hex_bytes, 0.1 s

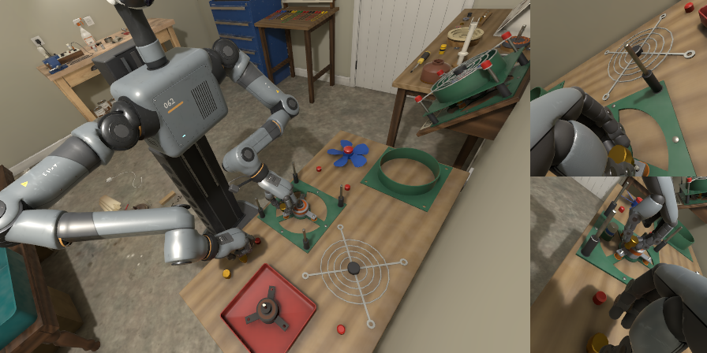R -216 663 333, 0 100 0, 80 0 60, 30, tips 17 24 124, 26 70 124, 6 70 124, -13 40 66. L -76 665 477, 0 100 0, -92 0 40, 16, tips 16 -31 123, 25 -62 124, 6 -64 124, -14 -43 56. Base. Camera 731, -15 72 68, 98 20 0

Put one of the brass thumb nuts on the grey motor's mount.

800800800800800800B058008008008008008008008008008008008007F47FA829800800800FD1800800800800800800800800800800800800800800800
